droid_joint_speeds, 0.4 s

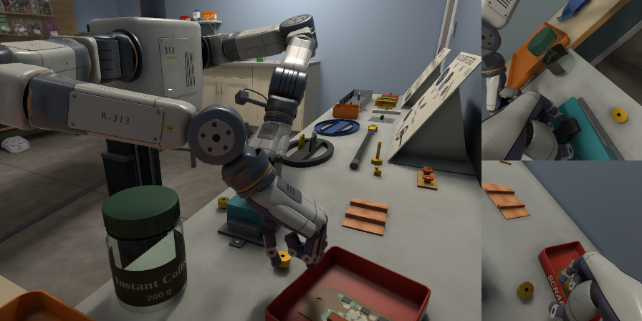R joints 86 68 -98 94 81 -42 11, 598 -356 53, 0 0 -100, 94 34 0, 21, tips 14 22 124, 15 72 125, 7 44 74, -10 40 66, -21 39 60. L joints 99 -2 -111 81 -65 35 159, 471 -202 73, 2 0 -100, 2 100 0, 21, tips 15 -22 124, 15 -72 125, 7 -44 71, -10 -41 62, -22 -39 56. Torso joints 731. Camera 708 -724 354, -44 82 -35, 88 47 -1

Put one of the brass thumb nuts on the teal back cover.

[0.01, 0.01, 0.00, 0.03, -0.02, -0.01, 0.02, 0.78, 0.000, 0.000, 0.000, 0.000, 0.000, 0.000, 0.000, 0.000, 0.000, 0.000, 0.000, 0.000, 0.000, 0.000, 0.000, 0.10, 0.08, 0.05, 0.09, 0.04, 0.05, 0.02, 0.78, 0.000, 0.000, 0.000, 0.000, 0.000, 0.000, 0.000, 0.002, 0.001, 0.000, 0.000, 0.000, 0.001, 0.000, 0.004, 0.000]
